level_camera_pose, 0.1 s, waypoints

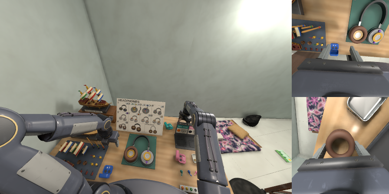R 352 769 566, 1 100 1, 38 0 -93, 89. L -212 610 286, 0 100 0, 99 0 -12, 63. Base. Camera 808, 0 63 78, 100 0 0
R588692391501600501538500407089 L447652321500600500599500488063 B500500500

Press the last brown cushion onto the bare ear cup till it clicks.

R588671391501600501538500407086 L447653321501600500599499488063 B501499500
